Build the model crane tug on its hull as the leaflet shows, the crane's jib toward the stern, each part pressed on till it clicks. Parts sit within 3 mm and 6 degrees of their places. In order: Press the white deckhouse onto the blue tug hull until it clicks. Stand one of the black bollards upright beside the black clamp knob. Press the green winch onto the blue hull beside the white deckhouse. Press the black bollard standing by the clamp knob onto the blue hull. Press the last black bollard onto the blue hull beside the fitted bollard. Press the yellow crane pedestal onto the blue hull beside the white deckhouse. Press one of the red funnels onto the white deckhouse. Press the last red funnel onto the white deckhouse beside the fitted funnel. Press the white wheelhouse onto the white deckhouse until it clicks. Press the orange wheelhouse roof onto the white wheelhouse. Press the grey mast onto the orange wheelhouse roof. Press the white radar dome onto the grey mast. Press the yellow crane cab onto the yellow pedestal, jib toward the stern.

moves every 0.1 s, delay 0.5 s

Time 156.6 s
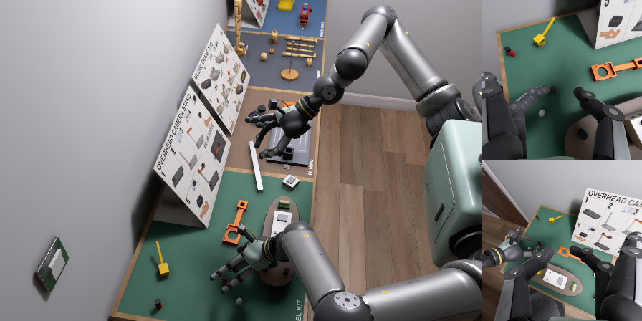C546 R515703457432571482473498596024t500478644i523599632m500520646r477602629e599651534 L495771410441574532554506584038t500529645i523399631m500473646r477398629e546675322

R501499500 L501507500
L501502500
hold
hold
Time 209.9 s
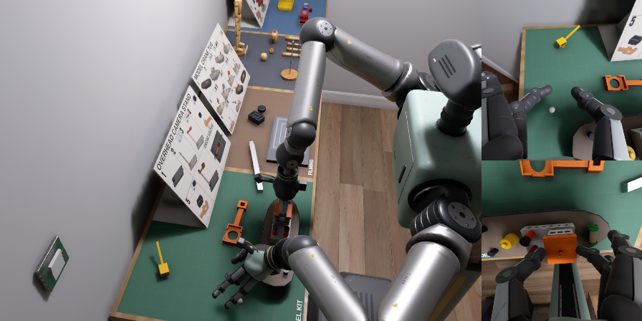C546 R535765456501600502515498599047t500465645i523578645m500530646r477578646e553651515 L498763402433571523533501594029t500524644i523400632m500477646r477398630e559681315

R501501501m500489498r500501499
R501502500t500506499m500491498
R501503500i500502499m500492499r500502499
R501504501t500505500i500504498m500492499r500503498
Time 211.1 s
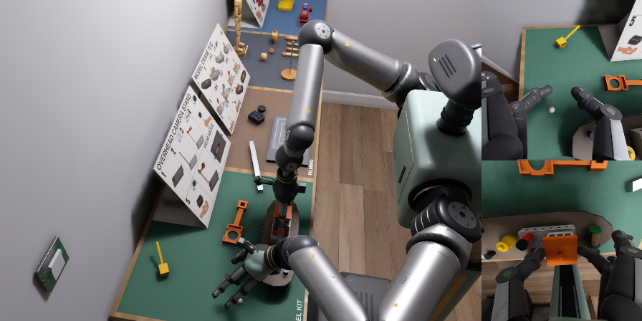C546 R535768456501600501515499599048t500465645i523584642m500531646r477584642e552653515 L498763402433571523533501594029t500524644i523400632m500477646r477398630e559681315

R501509501i500494503r500493504
R502510501i500494503m500444465r500493504
R502512502i500494503m500444466r500494503
R501513502i500495503r500495502
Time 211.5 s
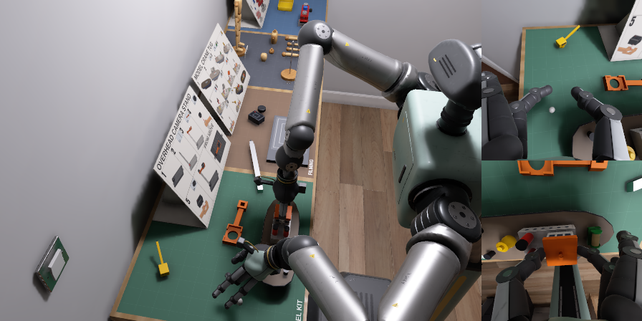C546 R535768456501600501515499599045t500467645i523589639m500530645r477588640e552653515 L498763402433571523533501594029t500524644i523400632m500477646r477398630e559681315

R500500501500500500500
R501499502
hold
hold
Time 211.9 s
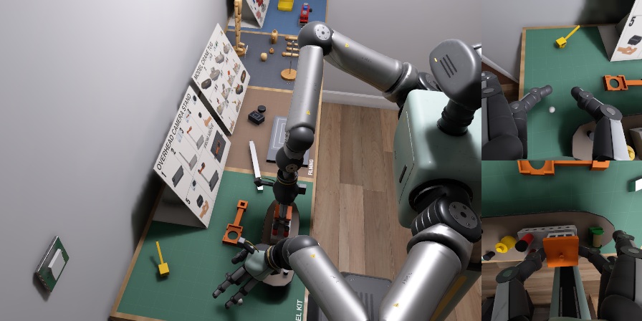C546 R535769455501600500515499599044t500468644i523582643m500530645r477581644e552654514 L498763402433571523533501594029t500524644i523400632m500477646r477398630e559681315

hold
hold
R501500502500500500500
R501498502
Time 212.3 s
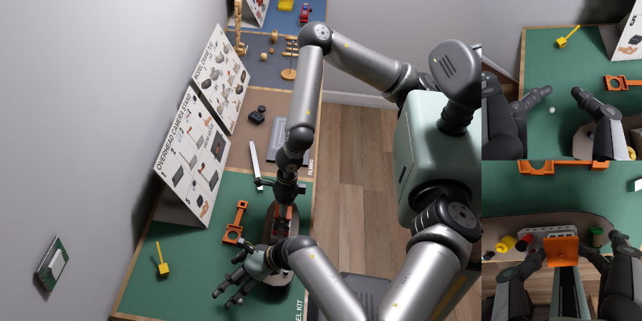C546 R535769455501600501515499599044t500468644i523579645m500530645r477578645e552654515 L497763402434571523533501594029t500524644i523400632m500477646r477398630e559681315

hold
R501499502500500500500
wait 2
R501498502
hold
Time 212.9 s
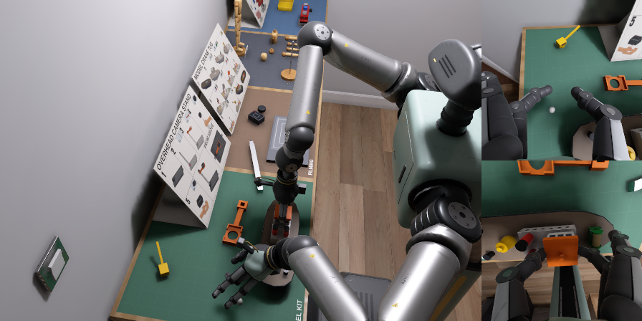C546 R535769455501600501515499599044t500468644i523579645m500530645r477578645e552654514 L498763402433571523533501594029t500524644i523400632m500477646r477398630e559681315

R501497502
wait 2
R501498502t500522493i500499500m500467488
R501499502t500501500i500501500m500499500
Rt500499500i500501500m500500501
R501498502m500501500
R501495501t500501500i500499500
R501490501t500501500m500501500
R502482501t500497500i500501499m500505500r500502499
R502477500t500493500i500513493m500508500r500512494
R502478500t500494500i500516491r500514492
